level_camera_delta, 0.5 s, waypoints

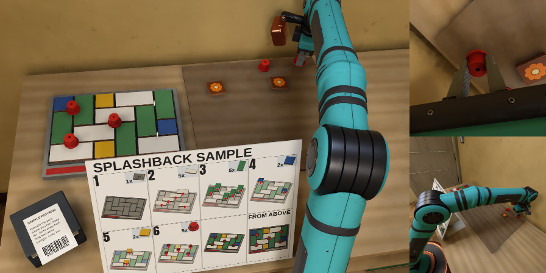R 356 831 927, 3 99 10, -26 10 -96, 25. Base. Camera 884, 5 81 59, 100 -6 0

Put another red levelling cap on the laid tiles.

R498463499500499500492 B500500500
